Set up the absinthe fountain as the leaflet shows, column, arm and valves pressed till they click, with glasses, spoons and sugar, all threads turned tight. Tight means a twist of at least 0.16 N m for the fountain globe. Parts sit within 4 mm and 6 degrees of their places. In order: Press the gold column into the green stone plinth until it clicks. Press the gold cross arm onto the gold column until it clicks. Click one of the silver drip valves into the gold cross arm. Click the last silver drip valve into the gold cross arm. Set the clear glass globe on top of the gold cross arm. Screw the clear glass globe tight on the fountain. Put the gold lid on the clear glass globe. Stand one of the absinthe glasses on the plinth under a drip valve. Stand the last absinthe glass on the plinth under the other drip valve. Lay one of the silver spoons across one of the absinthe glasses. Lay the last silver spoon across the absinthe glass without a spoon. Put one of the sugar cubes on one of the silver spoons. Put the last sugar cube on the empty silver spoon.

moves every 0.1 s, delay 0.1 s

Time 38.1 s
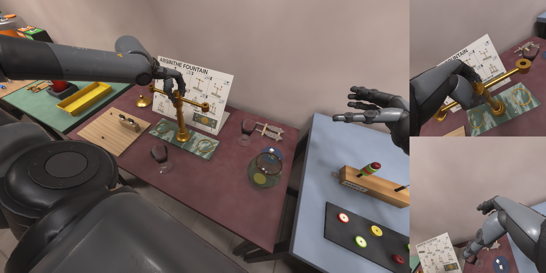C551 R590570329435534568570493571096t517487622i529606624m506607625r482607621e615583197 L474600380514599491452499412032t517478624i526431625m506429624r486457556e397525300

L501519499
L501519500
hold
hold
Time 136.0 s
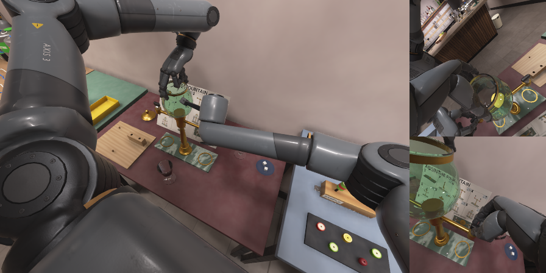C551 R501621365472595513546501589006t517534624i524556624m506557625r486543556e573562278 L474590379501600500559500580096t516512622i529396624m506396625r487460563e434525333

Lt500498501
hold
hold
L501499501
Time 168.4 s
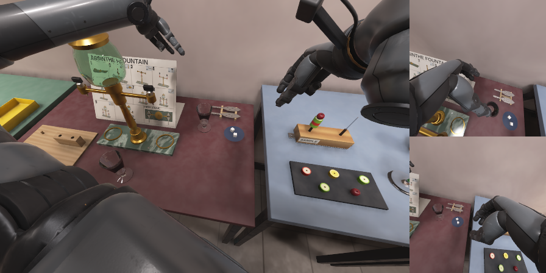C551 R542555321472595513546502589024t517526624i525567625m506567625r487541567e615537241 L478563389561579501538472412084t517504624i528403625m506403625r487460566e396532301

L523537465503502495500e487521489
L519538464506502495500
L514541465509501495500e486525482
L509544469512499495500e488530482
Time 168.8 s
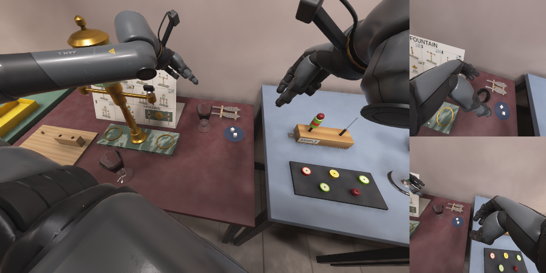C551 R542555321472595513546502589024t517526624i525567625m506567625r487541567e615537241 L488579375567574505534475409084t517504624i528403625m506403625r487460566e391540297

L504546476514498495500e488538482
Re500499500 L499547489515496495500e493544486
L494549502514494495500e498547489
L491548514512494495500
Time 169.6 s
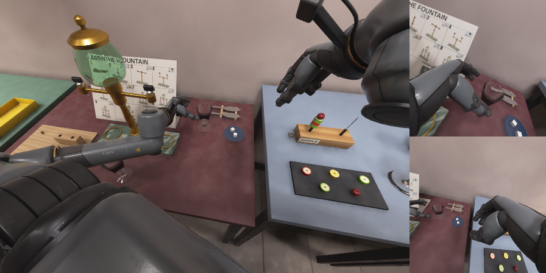C551 R542555321472595513546502589024t517526624i525567625m506567625r487541567e616537241 L485615377572559537546501411084t517504624i528403625m506403625r487460566e389578285

hold
L499500501
L499500500
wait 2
L505502502
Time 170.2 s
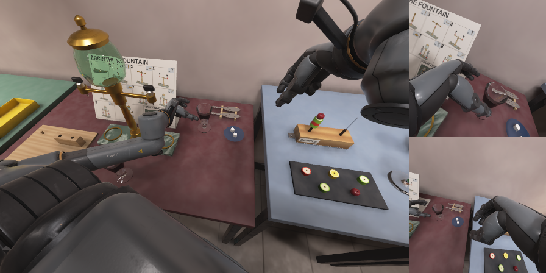C551 R542555321472595513546502589024t517526624i525567625m506567625r487541567e615537241 L484617378572558538546501411084t517504624i528403625m506403625r487460566e391582284

L509505504
L515509508
L519512510
L522514511e517517517
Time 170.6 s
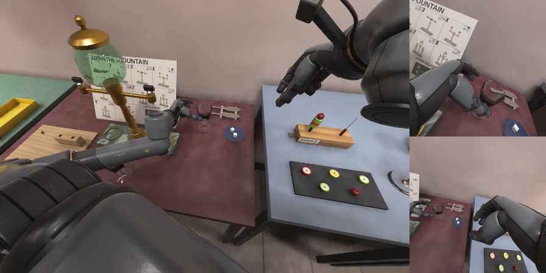C551 R542555321472595513546501589024t517526624i525567625m506567625r487541567e615537241 L489620381572558538546501411084t517504624i528403625m506403625r487460566e394586287

L522513510e517515517
L517510508
L511507505
L505503503
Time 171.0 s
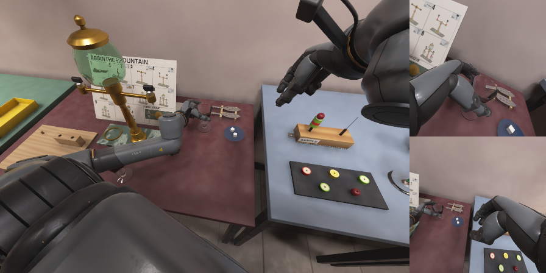C551 R542555321472595513546502589024t517526624i525567625m506567625r487541567e615537241 L497625385572558538546501411084t517504624i528403625m506403625r487460566e401592293

hold
hold
Lt500498500i500504500m500503500
Lt500496500i499506500m500505500
Lt500496500
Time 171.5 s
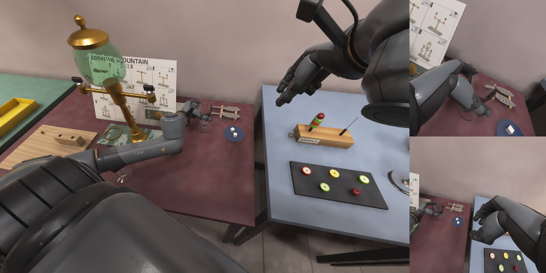C551 R542555321472595513546502589024t517526624i525567625m506567625r487541567e615537241 L498626385572558538546501411081t517503624i528405625m506405625r487460566e402594294

Lt500496500i499506500m500505500
Lt500496500i499506500m500505500
Lt500496500i499506500m500505500
Lt500497500i499506500m500505500
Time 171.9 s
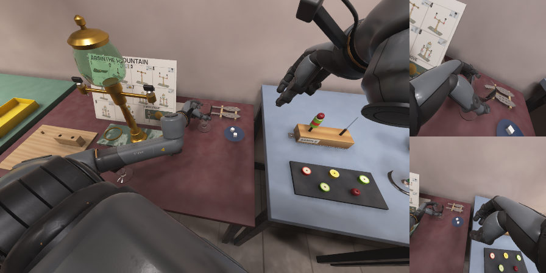C551 R542555321472595513546502589024t517526624i525567625m506567625r487541567e615537241 L498626385572558538546501411069t517497624i527413625m506411625r487460566e402594294

Lt500497500i499506500m500505500
Lt500496500i499505500m500505500
Li500500501m500505500
L501500499t500500499i500499500m500505500
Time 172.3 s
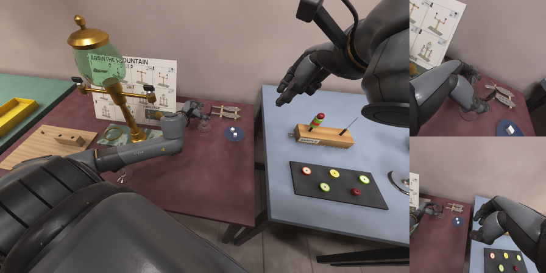C551 R542555321472595513546502589024t517526624i525567625m506567625r487541567e615537241 L498626385572558538546501411060t517494624i527418625m506417625r487460566e402593294

Lt500502500m500505500
Li500499500m500505500
L500500500m500505500
Lt500492500i500503500m500502499
Lt500485500i500506500m500504499r500500497
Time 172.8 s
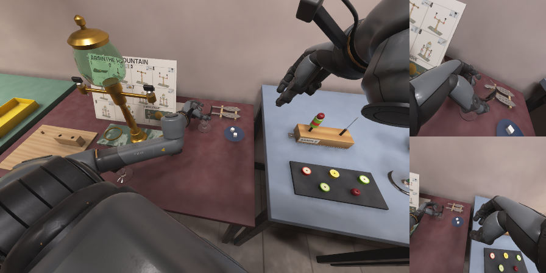C551 R542555321472595513546502589024t517526624i525567625m506567625r487541567e615537241 L498626385572558538546501411060t517496624i527416625m506423625r487460566e402594294

Lt501481499i499509499m500506498
Lt501484499m500508498r500500497
Lt501484499i499508499m500510498r500500497
Lr500500497
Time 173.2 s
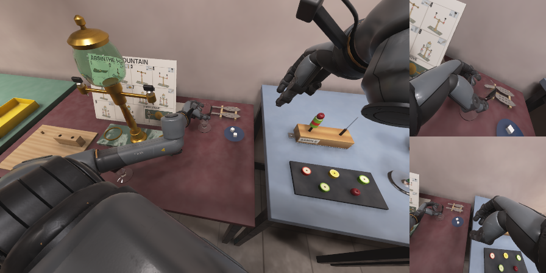C551 R542555321472595513546502589024t517526624i525567625m506567625r487541567e615537241 L498626385572558538546501411054t517491624i527419625m506422624r487460563e402594294

Lr500500497
Lr500500497
hold
L499496500r500499498
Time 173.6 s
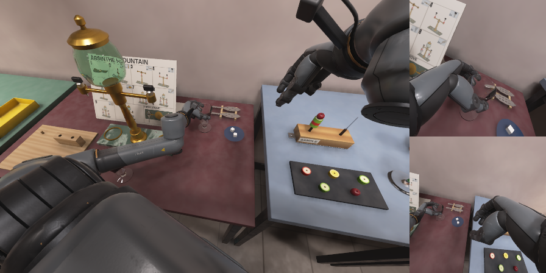C551 R542555321472595513546502589024t517526624i525567625m506567625r487541567e615537241 L498626385572558538546501411053t517491624i527419625m506423625r487460559e402594294

L499491500
L497487496501498500500
L493487489502496500500r500499499
L485488479504493500500e490499480
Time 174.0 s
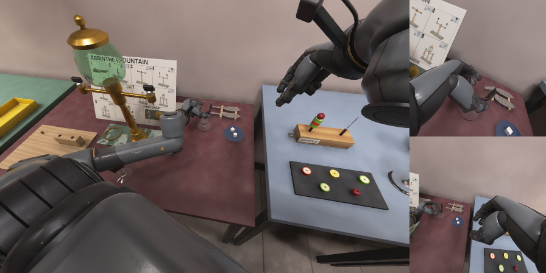C551 R542555321472595513546502589024t517526624i525567625m506567625r487541567e615537241 L497622384571558540548501412053t516491624i527419625m506423625r487459558e401593294

L476487468506489500500
L469486461507485500500t502484499r500499499e494515449
L465487459505482500500
L461489463501482499500
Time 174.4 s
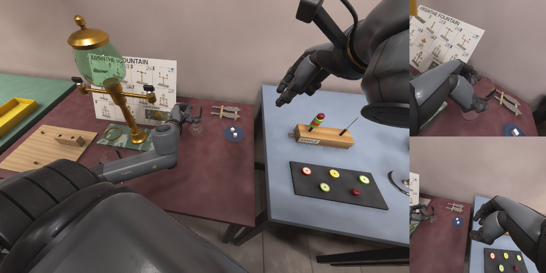C551 R542555321472595513546502589024t517526624i525567625m506567625r487541567e616537241 L485617371562554557563508423053t516491624i527419625m506423625r486458557e397595279

L457491470498484498500e498501445
L453496479495488498500e496493448
L450502489494493499500e489479457
L457506496495497499500e491478467
